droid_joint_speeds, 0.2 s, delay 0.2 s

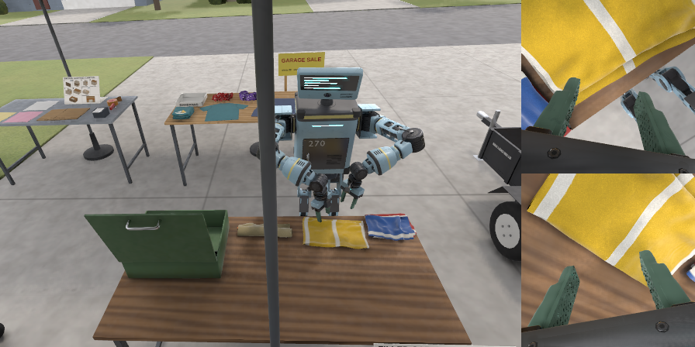R joints 101 19 -109 82 -80 64 13, 496 -50 171, 1 17 -99, -74 66 11, 62. L joints 107 29 -116 109 -87 59 28, 399 87 170, 1 -16 -99, -75 -65 10, 56. Torso joints 515. Base. Camera 1723 -274 1265, -83 -6 -56, -4 100 -5

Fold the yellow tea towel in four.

[-0.10, -0.29, -0.11, -0.30, -0.11, -0.06, 0.74, 0.43, -0.10, -0.25, -0.07, -0.03, -0.20, 0.03, 0.91, 0.49, 0.001, 0.000, 0.000, 0.00]
